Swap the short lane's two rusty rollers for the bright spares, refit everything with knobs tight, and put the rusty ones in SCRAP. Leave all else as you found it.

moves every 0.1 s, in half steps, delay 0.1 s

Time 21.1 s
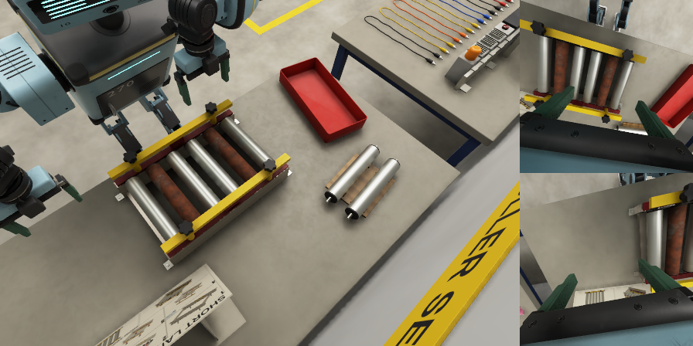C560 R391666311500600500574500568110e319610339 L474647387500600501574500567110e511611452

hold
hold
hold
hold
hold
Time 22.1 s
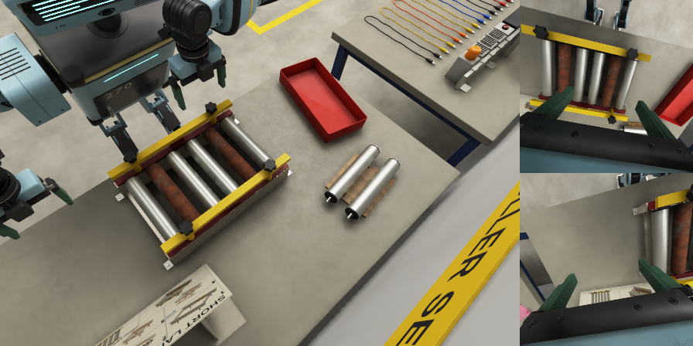C560 R391666311500600500574500567110e318609339 L473651391500600500578500562110e514614453

L496576562500532500500e538538540
L496586568500538500500e538542544
L496586568500540500460e536548542
L496582564502538500460e532548538
L496574558502532500460e526542534
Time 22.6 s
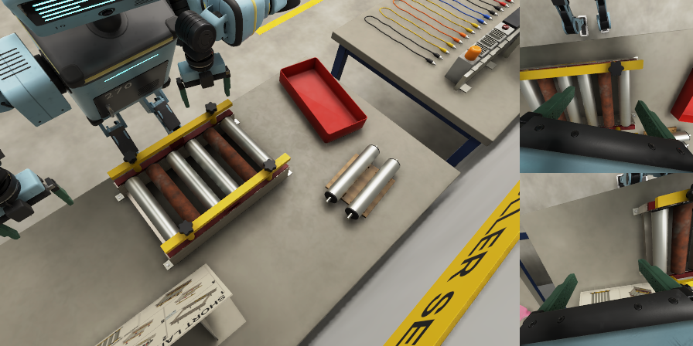C560 R391666311500600500574500567110e318610339 L472674408500600500595500532095e524626464

L496558546500524500460
L496540532500516500472
L498520516
L500506504
hold
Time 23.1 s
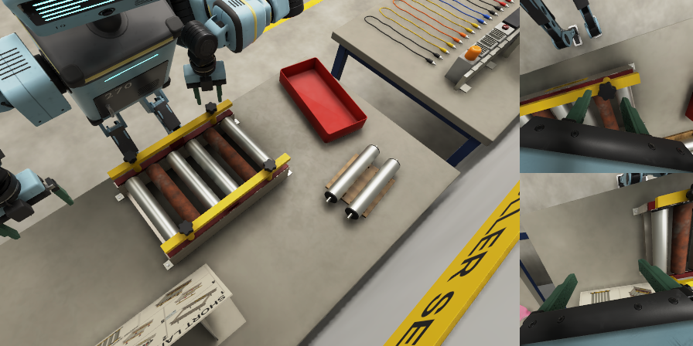C560 R391665311500600500574500567110e318609339 L471683416500600500598500520052e527631469

hold
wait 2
R496500500500502500500
R492500498500506498500
R486500498502508496500
R484500498502510496500
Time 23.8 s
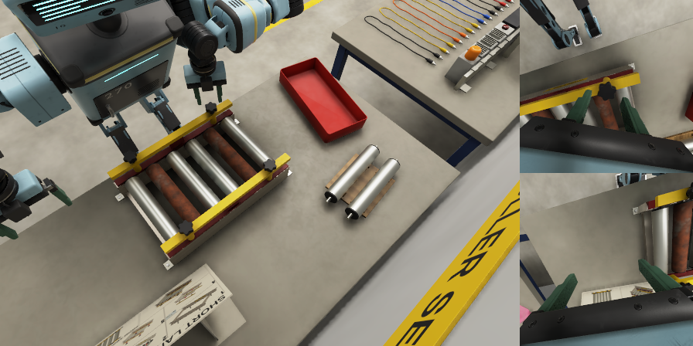C560 R389665311501600500576499565110e317610339 L471683416500600500598500520052e527631468

R480500498502512496500e480508508
R478500498502514496500e476510510
R476502498502516494500e472516508
R474504498504518494500e468520508
R474506500506520492500e468524508
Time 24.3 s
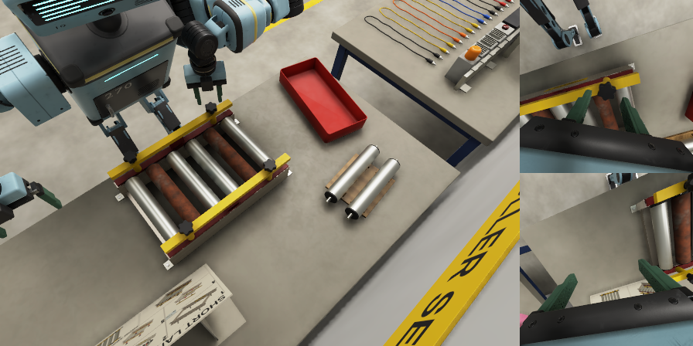C560 R383666310506600502585493553110e309615342 L471683416500600500598500520052e527631468

R474508504508522492500e466532508
R476510506508522490500e466536508
R478514506508520490500e466538508
R482516508510520490500
R488518512512522490500
